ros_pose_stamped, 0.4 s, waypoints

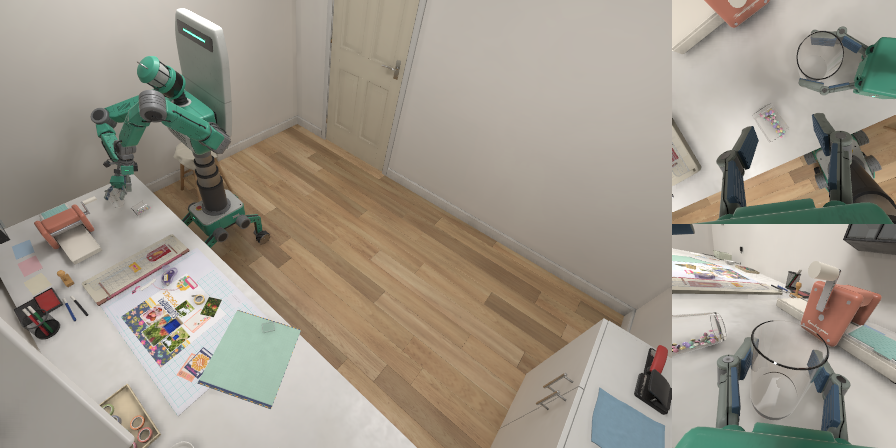R 535 11 808, 63 75 -18, 77 -64 0, 64. L 461 87 901, 29 0 -96, -25 -97 -7, 67. Base. Camera 700 1708 2104, -52 -44 -73, -70 71 7
right_pose: {position: {x: 0.5347, y: 0.0107, z: 0.8081}, orientation: {x: -0.695, y: -0.323, z: -0.581, w: 0.272}}
right_gripper: {position: 0.0636}
left_pose: {position: {x: 0.4605, y: 0.0867, z: 0.9011}, orientation: {x: -0.980, y: 0.130, z: -0.148, w: 0.018}}
left_gripper: {position: 0.0665}
base: {forward: 0.0000, left: 0.0000, turn_left: 0.000}

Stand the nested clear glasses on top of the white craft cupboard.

right_pose: {position: {x: 0.5342, y: 0.0109, z: 0.8086}, orientation: {x: -0.695, y: -0.323, z: -0.582, w: 0.273}}
right_gripper: {position: 0.0504}
left_pose: {position: {x: 0.4381, y: 0.1147, z: 0.8837}, orientation: {x: -0.974, y: 0.038, z: -0.220, w: 0.021}}
left_gripper: {position: 0.0815}
base: {forward: 0.0001, left: 0.0000, turn_left: 0.000}
